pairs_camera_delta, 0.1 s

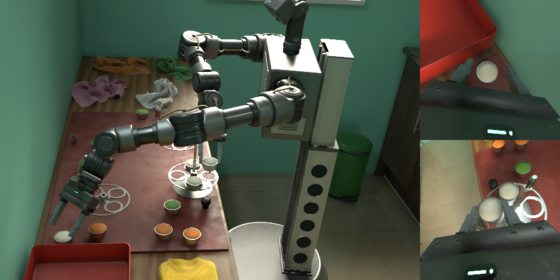R 1 70 1792, 0 97 -26, -100 -3 -9, 51. L -429 254 1512, -46 87 -15, -81 -35 48, 73. Base. Camera 1083, 8 -86 -50

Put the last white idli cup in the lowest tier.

R: position x=+0 y=+5 z=+4 grip=-8 | L: position x=-1 y=+7 z=+3
